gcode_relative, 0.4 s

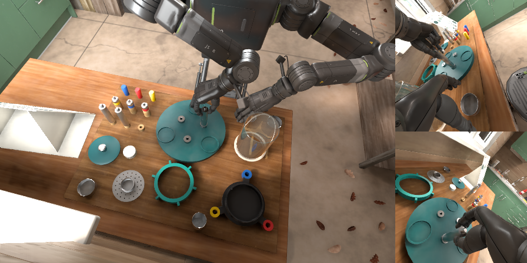R 435 -25 129, 0 0 -100, 26 -97 1, 15, tips 16 32 124, 24 61 126, 6 62 125, -11 43 56, -22 42 51. L 357 147 63, 0 0 -100, -39 92 0, 96, tips 15 12 123, 21 -106 124, 4 -106 125, -13 -107 122, -28 -104 102. Base. Camera 828 25 755, -44 -8 -89, -21 98 1

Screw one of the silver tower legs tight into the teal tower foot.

T1 G91 G1 X0.0 Y-1.3 Z0.8 A0.2 B0.3 C25.7 S18.5
T1 M100 (thumb) -1.6 -23.8 8.2
T1 M100 (index) 2.4 14.3 4.2
T1 M100 (middle) 0.2 12.1 4.8
T2 G91 G1 X-0.3 Y0.0 Z0.1
